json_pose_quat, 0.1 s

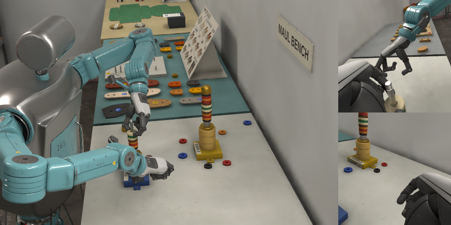R 470 -88 92, -25 44 -87, 87 49 0, 31, tips 16 15 108, 16 79 108, 6 43 74. L 374 34 170, -31 -40 -87, -77 63 -2, 16, tips 17 -25 107, 17 -67 108, 7 -45 64. Base. Camera 845 -1277 902, -23 87 -43, 97 23 -5
{"right": {"position": [0.470, -0.088, 0.092], "rotation": [0.225, -0.490, -0.832, -0.130], "gripper": 0.031, "thumb": [0.016, 0.015, 0.108], "index": [0.016, 0.079, 0.108], "middle": [0.006, 0.043, 0.074]}, "left": {"position": [0.374, 0.034, 0.170], "rotation": [0.231, 0.410, -0.874, 0.119], "gripper": 0.016, "thumb": [0.017, -0.025, 0.107], "index": [0.017, -0.067, 0.108], "middle": [0.007, -0.045, 0.064]}, "base": [0.000, 0.000, 0.000]}

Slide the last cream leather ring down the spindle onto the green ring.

{"right": {"position": [0.492, -0.060, 0.086], "rotation": [0.219, -0.503, -0.825, -0.136], "thumb": [0.015, 0.015, 0.108]}, "left": {"position": [0.374, 0.035, 0.170], "gripper": 0.017, "thumb": [0.017, -0.024, 0.107], "index": [0.017, -0.068, 0.108], "middle": [0.007, -0.044, 0.063]}}
